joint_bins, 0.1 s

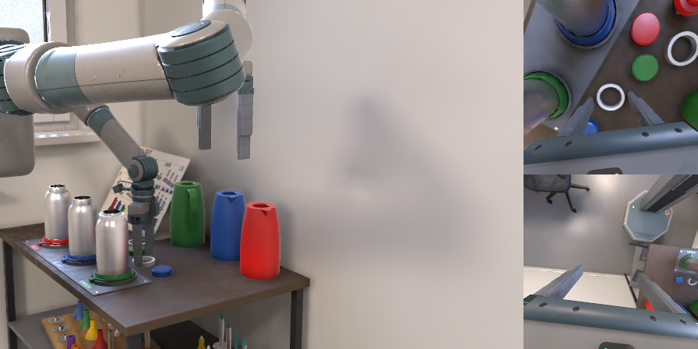R joints 106 76 -82 132 -72 105 -122, 398 -390 445, 0 0 -100, 0 100 0, 128. L joints 81 41 -125 101 72 -53 23, 531 267 28, 0 0 -100, 72 70 0, 81. Torso joints 816. Base. Camera -243 -1421 626, 57 80 -19, 82 -58 2

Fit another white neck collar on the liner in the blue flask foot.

128 128 128 128 128 128 128 255 127 127 128 127 128 129 128 161 128 128 128 128
